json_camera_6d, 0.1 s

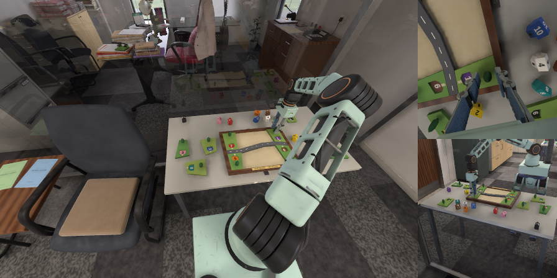R 406 -68 879, -2 64 77, -13 -76 63, 36. Base. Camera 1412, 0 -64 -77
{"arm": {"position": [0.406, -0.068, 0.879], "rotation": [-0.991, 0.093, -0.097, -0.133, -0.763, 0.632], "gripper": 0.036}, "base": [0.000, 0.000, 0.000]}

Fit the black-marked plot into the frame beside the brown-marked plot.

{"arm": {"position": [0.405, -0.068, 0.879], "rotation": [-0.991, 0.092, -0.099, -0.134, -0.762, 0.633], "gripper": 0.038}, "base": [0.000, 0.000, 0.000]}
